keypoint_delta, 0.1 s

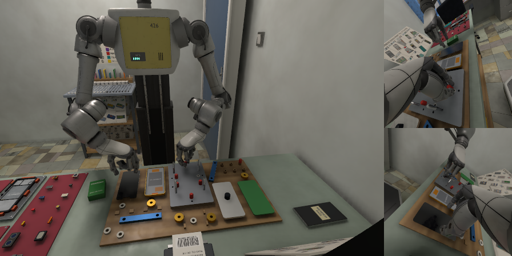R -246 464 566, 2 100 0, 100 -2 9, 33, tips 13 16 134, 16 85 136, 6 47 80, -11 43 71. L -24 490 657, -5 100 -4, 78 6 62, 4, tips 17 -39 134, 26 -59 135, 7 -61 135, -11 -47 60. Base. Camera 544, 0 45 89, 100 -1 0

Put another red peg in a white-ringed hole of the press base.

R500500500504500500495500500t500500500i500499499m500500500r500500500 L501502501496500496503501502t499488496i498506497m500507497r499501500 B500500500
